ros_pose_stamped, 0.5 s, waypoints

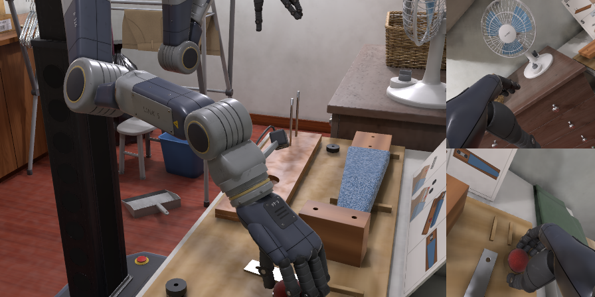R 587 -524 35, -1 0 -100, 94 -34 -1, 46, tips 15 14 125, 21 76 125, 4 76 125, -12 76 122, -27 79 109. L 323 356 243, 34 0 -94, -94 0 -34, 96, tips 15 12 123, 21 -106 124, 4 -106 125, -13 -107 122, -28 -104 102. Base. Camera 705 -1077 477, -33 86 -39, 93 36 -1
right_pose: {position: {x: 0.5868, y: -0.5241, z: 0.0350}, orientation: {x: -0.819, y: -0.574, z: 0.004, w: 0.002}}
right_gripper: {position: 0.0463}
right_thumb: {thumb_x: 0.0154, thumb_y: 0.0145, thumb_z: 0.1247}
right_index: {index_x: 0.0209, index_y: 0.0758, index_z: 0.1253}
right_middle: {middle_x: 0.0041, middle_y: 0.0758, middle_z: 0.1254}
right_ring: {ring_x: -0.0124, ring_y: 0.0765, ring_z: 0.1217}
right_little: {little_x: -0.0272, little_y: 0.0792, little_z: 0.1095}
left_pose: {position: {x: 0.3232, y: 0.3563, z: 0.2429}, orientation: {x: -0.695, y: 0.698, z: -0.120, w: 0.124}}
left_gripper: {position: 0.0960}
left_thumb: {thumb_x: 0.0150, thumb_y: 0.0120, thumb_z: 0.1231}
left_index: {index_x: 0.0211, index_y: -0.1057, index_z: 0.1242}
left_middle: {middle_x: 0.0040, middle_y: -0.1062, middle_z: 0.1253}
left_ring: {ring_x: -0.0126, ring_y: -0.1069, ring_z: 0.1215}
left_little: {little_x: -0.0282, little_y: -0.1044, little_z: 0.1022}
base: {forward: 0.0000, left: 0.0000, turn_left: 0.000}

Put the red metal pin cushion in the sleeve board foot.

right_pose: {position: {x: 0.5867, y: -0.5241, z: 0.0350}, orientation: {x: -0.819, y: -0.574, z: 0.004, w: 0.002}}
right_gripper: {position: 0.0257}
right_thumb: {thumb_x: 0.0153, thumb_y: 0.0213, thumb_z: 0.1239}
right_index: {index_x: 0.0210, index_y: 0.0713, index_z: 0.1244}
right_middle: {middle_x: 0.0041, middle_y: 0.0710, middle_z: 0.1247}
right_ring: {ring_x: -0.0124, ring_y: 0.0667, ring_z: 0.1217}
right_little: {little_x: -0.0273, little_y: 0.0692, little_z: 0.1095}
left_pose: {position: {x: 0.3232, y: 0.3561, z: 0.2430}, orientation: {x: -0.695, y: 0.697, z: -0.121, w: 0.124}}
